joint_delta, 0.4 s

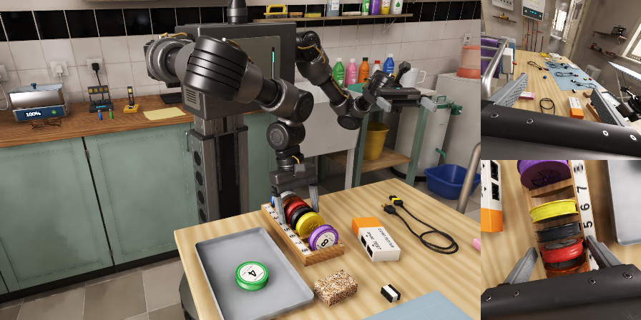R joints 94 10 -116 116 -68 -22 26, 467 -93 46, 27 1 -96, -21 -98 -7, 87. L joints 5 39 15 137 -49 -17 -109, 504 266 271, 81 -58 -7, -58 -81 2, 110. Torso joints 723. Base. Camera 984 -585 509, -78 48 -40, 54 84 -3

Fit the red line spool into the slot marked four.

R542509526540478536531501 L499501501501500501501500 B500500500
